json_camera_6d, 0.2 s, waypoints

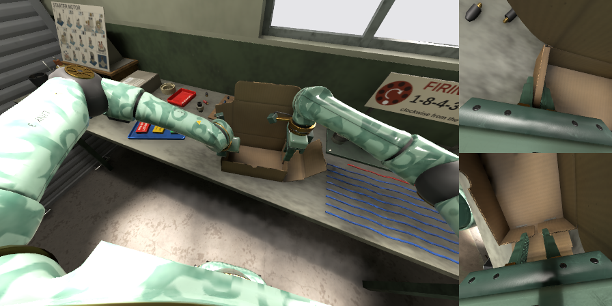R 208 3 552, 0 62 78, 22 -76 61, 28. L -7 -20 627, 14 13 98, 98 14 -16, 10. Base. Camera 511, 0 -62 -78
{"right": {"position": [0.208, 0.003, 0.552], "rotation": [-0.976, -0.172, 0.135, 0.219, -0.762, 0.610], "gripper": 0.028}, "left": {"position": [-0.007, -0.020, 0.627], "rotation": [0.158, -0.981, 0.112, 0.978, 0.140, -0.155], "gripper": 0.010}, "base": [0.000, 0.000, 0.000]}

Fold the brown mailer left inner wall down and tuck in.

{"right": {"position": [0.210, 0.009, 0.559], "rotation": [-0.976, -0.168, 0.139, 0.218, -0.758, 0.615], "gripper": 0.030}, "left": {"position": [-0.008, -0.015, 0.636], "rotation": [0.152, -0.982, 0.112, 0.977, 0.132, -0.166], "gripper": 0.008}, "base": [0.000, 0.000, 0.000]}
